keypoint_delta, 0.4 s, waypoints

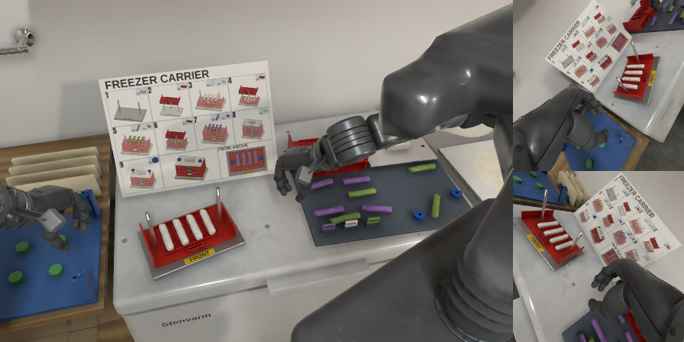R 77 641 602, -1 100 0, -72 0 70, 20, tips 15 27 125, 24 61 126, 6 63 125, -10 40 66, -22 39 59. L -333 589 448, 0 100 1, -24 1 -97, 31, tips 15 -24 124, 23 -70 125, 6 -70 125, -10 -40 66, -21 -39 60. Base. Camera 782, 0 69 72, 100 0 0

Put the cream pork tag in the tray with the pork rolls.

R559520500491500499513500501t500506499i499497499m500497499r500500498l501500500 L500500500498500496501500505t500500500i500500500m500500500r500501499l500500500 B500500500
